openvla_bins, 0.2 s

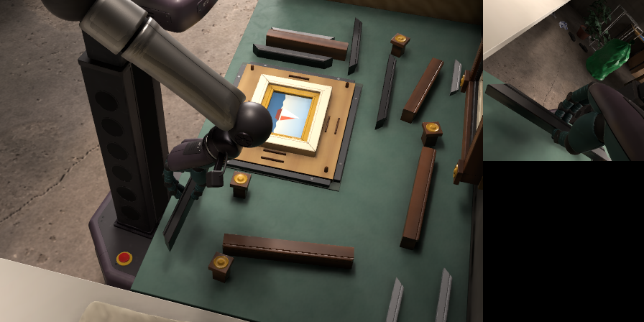R -104 59 1232, -2 66 75, -96 -24 17, 15, tips 16 32 125, 24 62 125, 7 61 126, -9 40 59, -21 40 53. Base. Camera 1043, 0 -66 -75

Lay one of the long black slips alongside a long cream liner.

157 107 137 128 128 128 0 128 128 128 128 128 128 128 128 128 127 129 128 128 129 127 128 128 128
